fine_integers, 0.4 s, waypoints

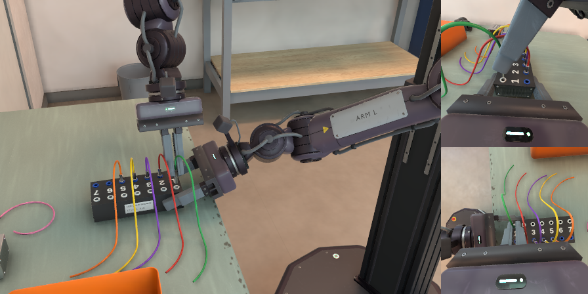R 526 -122 82, 14 39 -91, 94 -34 0, 4. L 534 -145 22, 88 -32 -35, -34 -94 0, 70. Base. Camera 847 471 550, -49 -69 -53, -82 57 1
52622,-12154,8171,-23370,-16392,-5072,439,53403,-14467,2178,23946,-4189,16621,6987,0,0,0

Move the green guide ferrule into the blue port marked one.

52167,-13266,8261,-23355,-16389,-5062,39,53407,-14457,2087,23912,-4194,16657,5500,5,9,1
